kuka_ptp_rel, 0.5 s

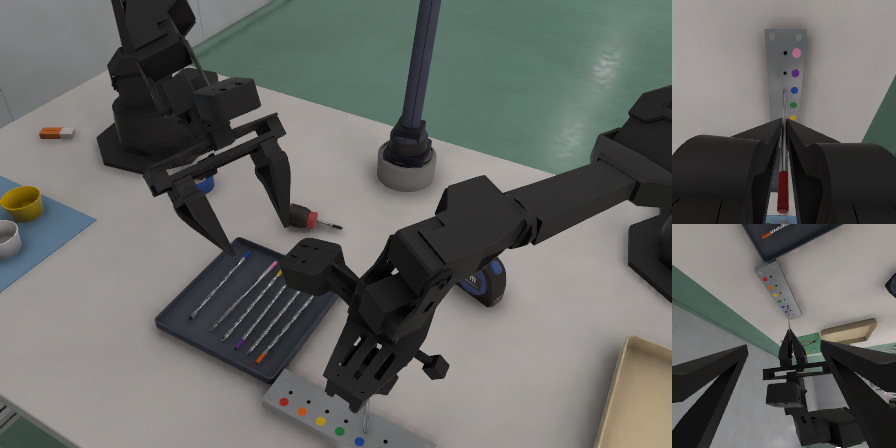R joints 44 12 88 20 39 -27, 430 -58 213, 34 61 -71, -87 50 2, 66. L joints 37 48 38 11 89 -65, 498 89 108, -4 -20 -98, 98 -21 0, 4. Camera 841 185 637, -70 -26 -66, -35 94 0

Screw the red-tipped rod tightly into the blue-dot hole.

R: GRIP(65.8)
L: PTP_REL {A1 -0.48, A2 10.50, A3 -20.25, A4 1.82, A5 14.27, A6 -18.96}
L: GRIP(0.0)
